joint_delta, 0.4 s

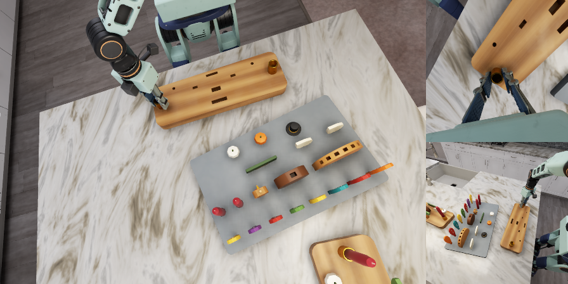R joints -30 46 -67 121 56 53 141, 408 -154 63, 1 0 -100, 52 86 1, 29. Torso joints 438. Camera 811 76 700, -33 -11 -94, 16 97 -17

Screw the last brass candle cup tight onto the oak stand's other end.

R496508493499505507542492
